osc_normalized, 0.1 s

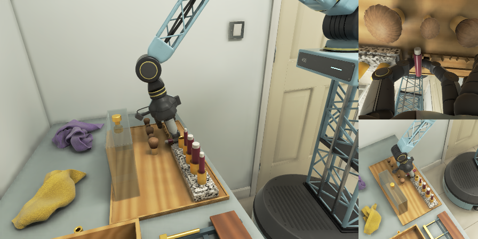R 734 170 34, -26 -5 -96, 29 -96 -3, 16, tips 0 -21 176, 30 124 157, 0 18 178, -30 124 157. Base. Camera 697 876 417, 2 -92 -40, -100 -1 -4

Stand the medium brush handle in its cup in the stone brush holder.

[0.000, 0.002, 0.058, 0.002, -0.015, -0.007, 0.99, 0.000, 0.000, 0.000, 0.000, -0.009, 0.008, 0.000, 0.000, 0.000, 0.000, -0.011, 0.007, 0.000, 0.000, 0.000]
